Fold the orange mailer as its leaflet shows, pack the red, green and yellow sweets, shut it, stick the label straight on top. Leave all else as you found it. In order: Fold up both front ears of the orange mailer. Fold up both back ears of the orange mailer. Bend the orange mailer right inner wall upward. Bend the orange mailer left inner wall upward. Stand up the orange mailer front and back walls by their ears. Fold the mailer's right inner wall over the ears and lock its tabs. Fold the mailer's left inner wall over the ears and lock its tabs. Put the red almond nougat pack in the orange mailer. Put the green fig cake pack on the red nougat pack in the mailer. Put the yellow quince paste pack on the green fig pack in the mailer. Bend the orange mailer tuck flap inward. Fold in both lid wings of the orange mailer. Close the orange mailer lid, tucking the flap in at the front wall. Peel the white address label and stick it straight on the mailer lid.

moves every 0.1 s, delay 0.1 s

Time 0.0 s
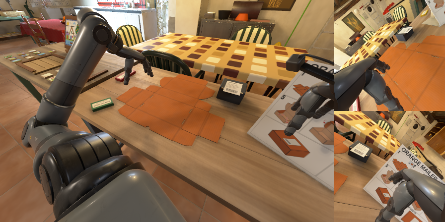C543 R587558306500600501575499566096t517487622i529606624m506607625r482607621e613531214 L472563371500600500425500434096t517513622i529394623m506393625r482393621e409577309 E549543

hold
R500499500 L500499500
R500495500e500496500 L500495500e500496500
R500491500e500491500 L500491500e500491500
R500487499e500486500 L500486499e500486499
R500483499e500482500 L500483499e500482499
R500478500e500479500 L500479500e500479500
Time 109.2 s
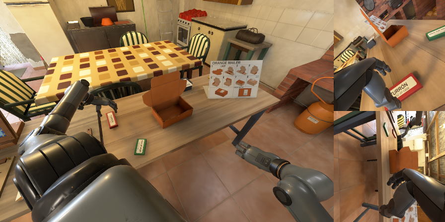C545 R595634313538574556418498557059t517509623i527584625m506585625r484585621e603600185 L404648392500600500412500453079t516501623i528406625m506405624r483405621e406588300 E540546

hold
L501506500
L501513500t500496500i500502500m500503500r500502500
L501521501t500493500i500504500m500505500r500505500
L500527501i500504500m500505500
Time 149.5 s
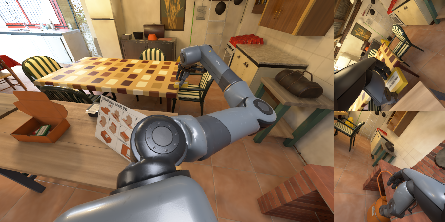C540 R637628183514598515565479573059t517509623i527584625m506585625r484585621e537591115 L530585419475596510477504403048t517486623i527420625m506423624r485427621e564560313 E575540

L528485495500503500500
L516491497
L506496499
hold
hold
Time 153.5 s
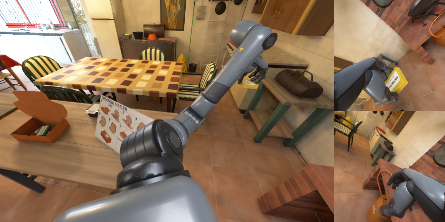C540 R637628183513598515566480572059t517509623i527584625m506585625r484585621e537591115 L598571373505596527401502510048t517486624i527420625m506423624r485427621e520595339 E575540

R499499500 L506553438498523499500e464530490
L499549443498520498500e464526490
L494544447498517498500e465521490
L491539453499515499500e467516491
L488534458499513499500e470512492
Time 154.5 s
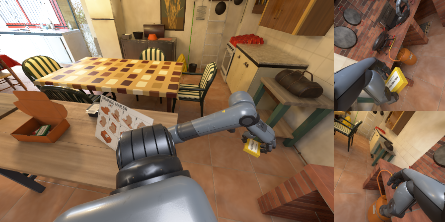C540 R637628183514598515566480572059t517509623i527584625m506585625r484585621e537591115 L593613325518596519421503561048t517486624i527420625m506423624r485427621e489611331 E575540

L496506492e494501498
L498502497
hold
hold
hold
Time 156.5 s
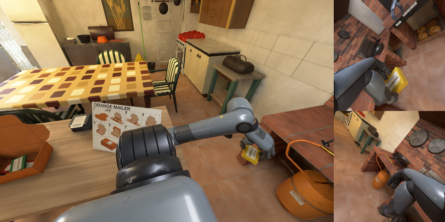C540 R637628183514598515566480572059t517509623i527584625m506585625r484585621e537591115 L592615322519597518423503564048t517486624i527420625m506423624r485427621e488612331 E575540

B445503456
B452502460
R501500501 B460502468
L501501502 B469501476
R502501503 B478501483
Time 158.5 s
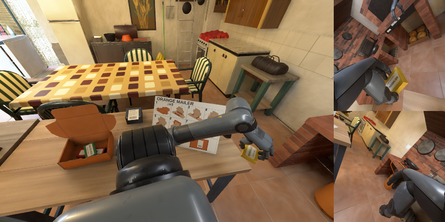C540 R637628183513598515566480573059t517509623i527584625m506585625r484585621e538591115 L591616323519597517423504563048t517486624i527420625m506423624r485427621e487612330 E575540

B429495560
B428495560
B428495559
R499499499 L499499498 B428495559
B429495557
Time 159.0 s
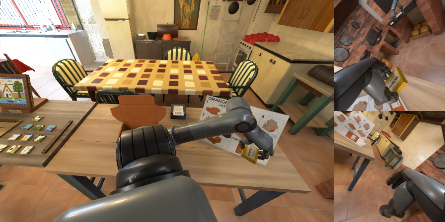C540 R637628183513598515566480573059t517509623i527584625m506585625r484585621e538591115 L591616323519597517423504563048t517486624i527420625m506423624r485427621e488612330 E575540

B430495555
B432496554
B435496551
B438496549
B443496547
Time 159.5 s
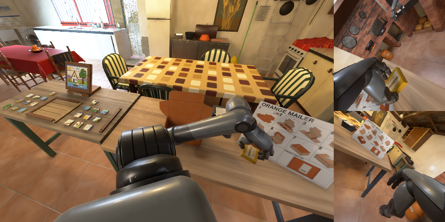C540 R637628183513598515566480573059t517509623i527584625m506585625r484585621e538591115 L591616323519597517423504563048t517486624i527420625m506423624r485427621e487612331 E575540

B448497541
B453497536
R501501499 L502500499 B459498531
R501501499 B465498527
B471499521
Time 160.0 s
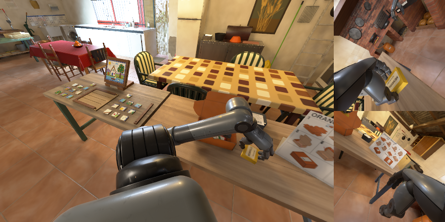C540 R637628183513598515566480573059t517509623i527584625m506585625r484585621e538591115 L591615323519597518423504563048t517486624i527420625m506423624r485427621e488612331 E575540

B477499516
R501501499500501500500 L502500499 B484499509
B491499505
B498499503
B503499508
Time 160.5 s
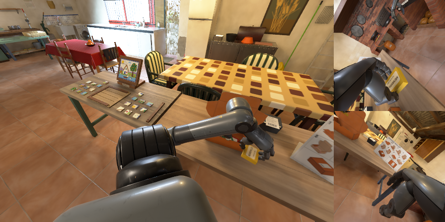C540 R637628183514598515566480572059t517509623i527584625m506585625r484585621e538591115 L592615323519597518423504563048t517486624i527420625m506423624r485427621e488612331 E575540

L502501501 B508499519
R501500501 B513500533
L500500502 B517500545
R501500502 B520500555
R501501502 L500501502 B524501562
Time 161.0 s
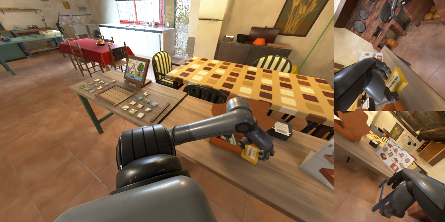C540 R637628183514598515566480572059t517509623i527584625m506585625r484585621e537591115 L591615323519597518423504563048t517486624i527420625m506423624r485427621e488612331 E575540

R501500501500499500500 B528502571
R501500501 B531502578
R501500502 L500500501 B533503582
B534503586
L499500501 B536504589
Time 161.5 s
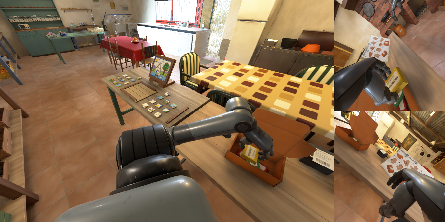C540 R637628184513598515566480573059t517509623i527584625m506585625r484585621e537591115 L591616323519597518423503563048t517486624i527420625m506423624r485427621e487612331 E575540

R499499501 B536504588
B536504586
B535504582
B535504579
B533504574
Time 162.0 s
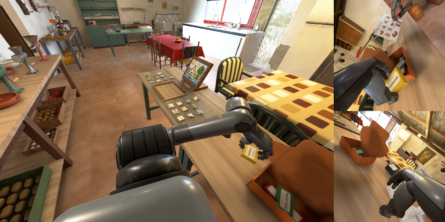C540 R637628184513598515566480573059t517509623i527584625m506585625r484585621e538591115 L591616323519597518423504563048t517486624i527420625m506423624r485427621e487612331 E575540

B530503567
B526503558
R498499499 B523503550
R498499498 B520502542
L499499499 B516502531
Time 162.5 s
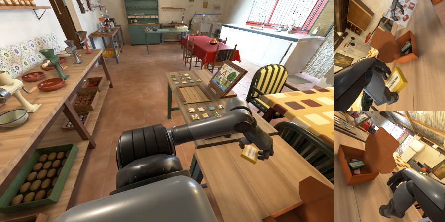C540 R637628183513598515565480573059t517509623i527584625m506585625r484585621e537591115 L591616323519597517423504563048t517486624i527420625m506423624r485427621e487612331 E575540

L500499498 B511502522
R499500498 L500499498 B506502513
R498499497500501500500 L499498498
hold
hold
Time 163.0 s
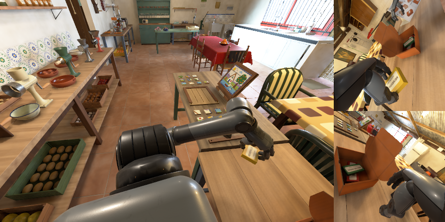C540 R637628183513598515566480572059t517509623i527584625m506585625r484585621e537591115 L591616322519597518423504563048t517486624i527420625m506423624r485427621e487612331 E575540

hold
hold
B500500500 E497500
E481503
E455507
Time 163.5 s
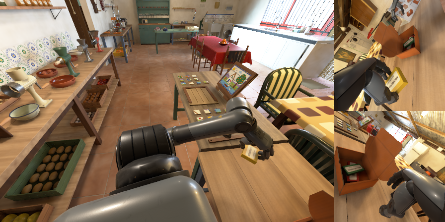C540 R638628186513598515565480574059t517509623i527584625m506585625r484585621e539591116 L589616324519597518421504562048t517486624i527420625m506423624r485427621e485612330 E573540

E423513
E393518
E368523
E351526
E343527
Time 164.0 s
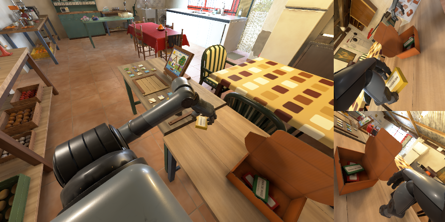C546 R640626267503598520515480597059t517509623i527584625m506585625r484585621e595589155 L524614357506597525401504510048t517486624i527420625m506423624r485427621e433610307 E541546

E345527
E357525
E377521
E404516
E438511
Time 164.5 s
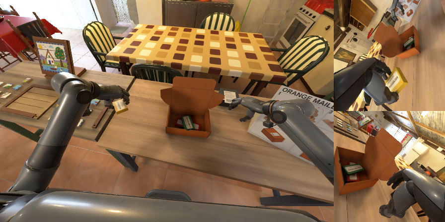C553 R579624352489598516446480582059t517509623i527584625m506585625r484585621e621586239 L432611341487597523420504440048t517486624i527420625m506423624r485427621e400607242 E498553

hold
hold
hold
hold
hold
hold
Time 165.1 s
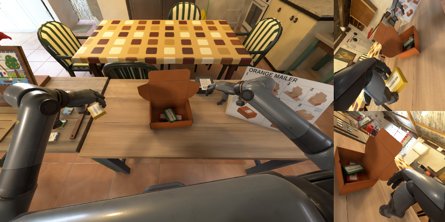C554 R565623360487598515437480575059t517509623i527584625m506585625r484585621e620586252 L421611333485597521427504432048t517486624i527420625m506423624r485427621e399607231 E492554

L502500500
L508502502500499500500
L517504505500497500500
L530508508500495500500
L542512511500493500500
L549514514500492500500
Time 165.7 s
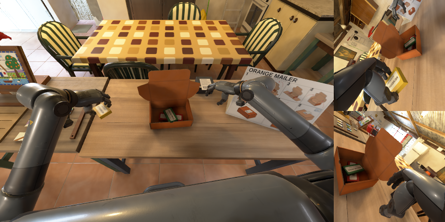C554 R565623360487598515437480575059t517509623i527584625m506585625r484585621e620586253 L431614336484597520431503427048t517486624i527420625m506423624r485427621e403609235 E492554

L551515514500491500500e523513521
L553515514500491500500e528514522
L553515514501492500500
L552515514501492500500
L552515514500491499500
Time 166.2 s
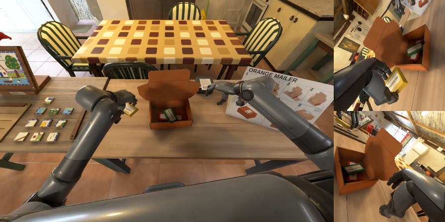C554 R565623360487598515437480575059t517509623i527584625m506585625r484585621e620586252 L459623343480597517444503417048t517486624i527420625m506423624r485427621e417616247 E492554

L551515515500491499500
L552515515500492500500
L552516514500492500500
L552517513501491500500e524494528
L549521513501491500500e512487534
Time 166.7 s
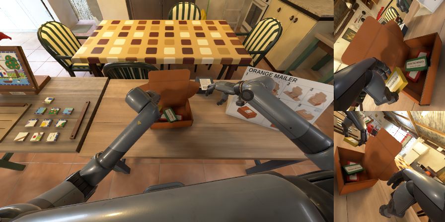C554 R565623360487598515437480575059t517509623i527584625m506585625r484585621e619586252 L487631351478597513459502409048t517486624i527420625m506423624r485427621e434616261 E492554

L544526513500492499500e509483535
L534533510499493499500e505483531
L523537506499494499500t501491499i500507499m500501500e502484524
L512534504500496499500t500497500i500503500m500501500e502492512
L504526502500498499500t500501500i500499500m500499500r500499500e503499502
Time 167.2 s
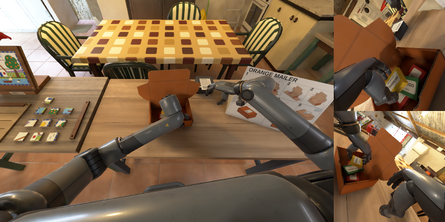C554 R565623360487598515437480575059t517509623i527584625m506585625r484585621e619586252 L506647356475596510472503404049t517486624i527420625m506423624r485427621e438608275 E492554

L500516500t500501500i500499500m500498500r500498500e502502498
L499508499t500502500i500498500m500497500r500497500e500501498
L499505499t500502500i500498500m500497500r500497500
Lt500506500i501495500m500492501r499493500
Lt500509500i501491500m500485501r499486500
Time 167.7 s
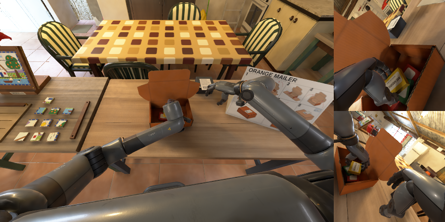C554 R565623360487598515437480575059t517509623i527584625m506585625r484585621e620586253 L507653357476597511473504404054t517489624i527417625m506420624r485423621e439609275 E492554

Li501493500m500486500r499487500
Li500497500m500494500
Lm500501500
hold
hold
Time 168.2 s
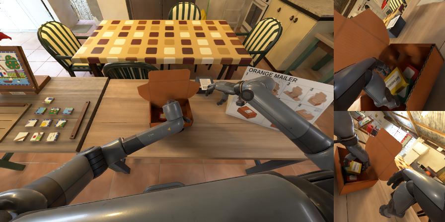C554 R565623360487598515437480575059t517509623i527584625m506585625r484585621e620586253 L507654357476597510473503404073t517498624i528409625m506408625r484410621e439609275 E492554

L500492500
L500482499t500497500i500502500m500503500r500502500
L500468498501499500500t500492500i499508500m500508500r501508500
L499457498501498499500t500488500i499512500m500512500r501511500e493490511
L498449500501496497500t500489500i499511500m500512500r501511500e490485517
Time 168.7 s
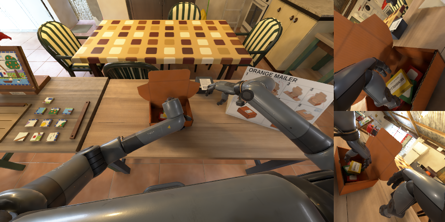C554 R565623360487598515437480575059t517509623i527584625m506585625r484585621e620586252 L507644356477597510474504403062t517493624i527414625m506414625r484414621e437607277 E492554

L497447502502495496500t500490500i500505500m500505500r500505500e494487515
L496446505503494495500t500497500i500505500m500505500r500505500e500490512
L495445507503494495500t500498500e502488513
L495445508503494495500i500502500m500501500e497479520
L494445510503493495500t500492499i500505499m500502499e498477521
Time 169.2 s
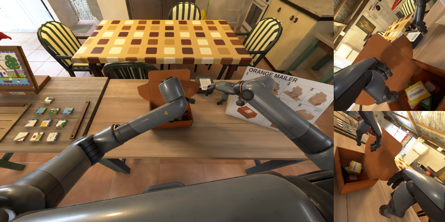C554 R565623360487598515437480575059t517509623i527584625m506585625r484585621e620586252 L505614358484598513485511402042t517483624i526425625m506425625r485424621e435599286 E492554

L493445512503493495500t500499500i500501500m500501500e503480518
L493448513503494495500t500495499i500504499m500503499
L492453519503494494500t500502500i500498500m500500501
L492463525503494494500m500499500e503479515
L492485528503493495500e498484510
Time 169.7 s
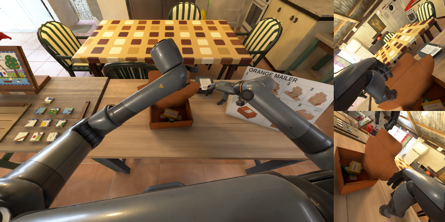C554 R565623360487598515437480575059t517509623i527584625m506585625r484585621e619586253 L502586367493598517498517401036t517479623i526427624m506426624r485425621e438588295 E492554

L492505528503494495500t500498500i500502500m500503500r500503500
L495520519503496496500t500496500i500504500m500505500r500506500
L498526509502497497500
L499523502t500496500i500504500m500505500r501506500
L500518500i500504500m500505500r501506500
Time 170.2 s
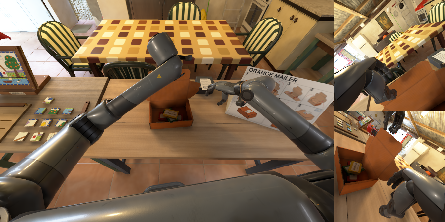C554 R565623360487598515437480575059t517509623i527584625m506585625r484585621e620586252 L499592377498598520508520402031t517477623i526429624m506430624r485430621e437590293 E492554

L500512500t500497500i500504500m500505500r501506500
L500509499t500497500i500504500m500505500r501506500
L500505499t500497500i500504500m500505500r501506500
Lt500497500i500504500m500505500r501506500
L500500499501500500500t500496500i500504500m500505500r501506499
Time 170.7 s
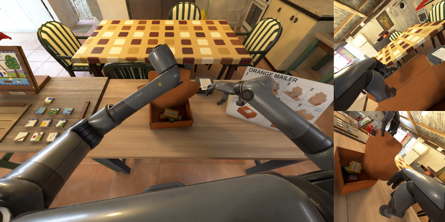C554 R565623360487598515437480575059t517509623i527584625m506585625r484585621e620586252 L499598377498598521508521403019t517473623i525436624m506438625r486440621e436592292 E492554

L500500498503500500500t500496500i500504500m500505500r501506499
L500501496507500501500t500496500i500504500m500505500r501506500
L500502492511499501500t500496500i500504500m500505500
L501504489514500501500t500496500i500504500m500505500
L501505488517500501500t500496500i500504500m500504500e484511486
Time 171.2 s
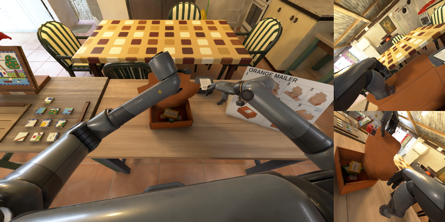C554 R565623360487598515437480575059t517509623i527584625m506585625r484585621e620586252 L499598375497594533508533406007t517467623i525442624m506446625r487447622e432596288 E492554

L501505488519500501500t500496500i500504500e483510486
L501507487519500502500t500501500i500505500m500501500e486510486
L501510487518500502500t500499500i500502500m500502499r500502499e488510485
L501513487518500501500t501488496i500505497m500505497r500504498e489510485
L501515488519500501500t503476491i499510495m500508496r500505498e490509486
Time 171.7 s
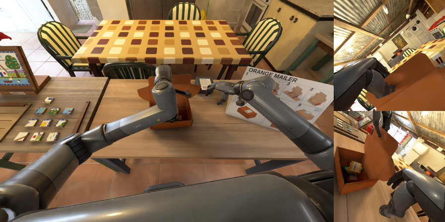C554 R565623360487598515437480575059t517509623i527584625m506585625r484585621e620586253 L500600369494577564506564423002t517466624i524446625m506448625r487447622e425601280 E492554

L500519489519499501500t504470486i499514493m500510495r500506497e492507488
L500524492518499502500t504472487
L500528496517500502500t503480492i499511495m500509496r500506497
L499531500516500501500t501495498i500505498m500504498r500503499
L499531504513499501500t500505502i500502500m500502499r500502500
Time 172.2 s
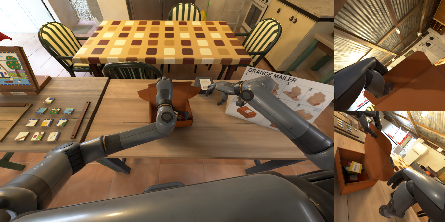C554 R565623361487598516437480575059t517509623i527584625m506585625r484585621e620586254 L501605365493548587504588452000t516457621i524444624m506444626r487443622e422604277 E492554

L499525507509499501500i500501499m500502498r500501499
L499513505505500500500t500504500i500500499m500501498r500499499
L498506499501500500500t500502499i500500499m500501498r500499499
L498504492t501506500i500497500m500497499r500496500
L496504483t501513501i501489500m500489498r499490499
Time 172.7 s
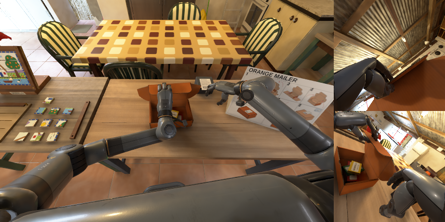C554 R565623360487598515437480575059t517509623i527584625m506585625r484585621e620586253 L501611363493536593503593464007t516465622i525441624m506441626r486442622e423605275 E492554

L493505475498500499500t501505501i501495500m500494498r499493499e488503489
L486506475496501496500t500507501i501492500m500492498r499489498e481501486
L479505479493502493500t500510500i501489499m500489498r499487498
L473504487490504490500t500511501i501486499m500486499r499485498
Rt500505501i500497500m500497500r500497500 L469502494489505488500t500507500i501489499m500490499r499489499
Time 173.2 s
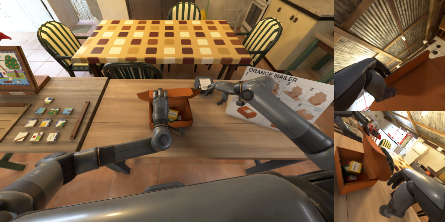C554 R565623360487598515437480575059t517509623i527584625m506585625r484585621e619586252 L494614351499544590508590456037t517478623i526425624m506424623r485424620e411605266 E492554

R500500502499501502500t500507501i499495500m500495500r500495500 L468502498488505487500i500495500m500495500
R500499504498503504500i499495500m500495500r500495500 L467503499487505487500i500503501r500497500e465481482
R500498508496505507500t500504500i500495500m500495500r500495500 L467503499487505487500i499506501m500503501r500504501e465477482
R499497512494507510500i500498500m500499499r500496500 L467503499487505487500m500505501r501507502e467474480
R499497514492509512500t500510498i500494499m500497499 L467504499488506487500i499507500m500506501e469472479
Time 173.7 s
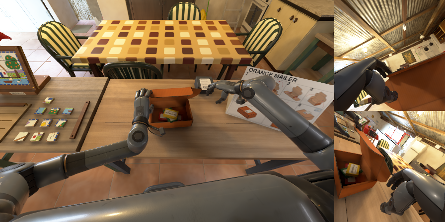C554 R565622363480597512443479579046t517516624i526578625m506579625r485578621e618588255 L478615349520561577522573436049t517483624i527419625m506417624r484417620e392594256 E492554

R500498514492510513500t500501500i500499500m500499500 L468504499488506487500m500505501r500504501e471470479
R500498514492510514500t500507499i500496500m500496500 L468502500487505487500i500501500r500502500e475469480
R500497514492510514500t500496501i500501501m500499501 L469502502487505487500m500502500e478468481
R500497514492510514500 L470503505488506487500e483470484
R500498514493510514500m500501500 L470504508488506487500e487474487
